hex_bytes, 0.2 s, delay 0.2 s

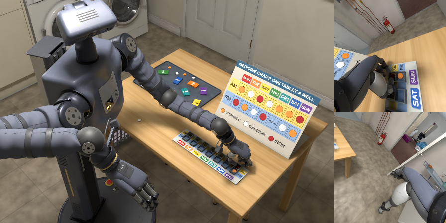R -90 846 594, 0 100 0, 95 0 -33, 96, tips 15 -12 123, 21 106 124, 4 106 125, -13 107 122, -28 104 102. L 307 1218 1002, 0 100 0, -96 0 29, 8, tips 18 -31 106, 18 -63 108, 7 -43 71, -10 -42 62, -21 -40 56. Base. Camera 1236, 0 67 74, 100 0 0

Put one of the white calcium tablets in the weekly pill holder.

8008008008008008000008008008008008008008008008008008008008008008008017FF7E7800800800E3D7FF81E8007FD7DA7FF8008008008008008007FA80E812800800800
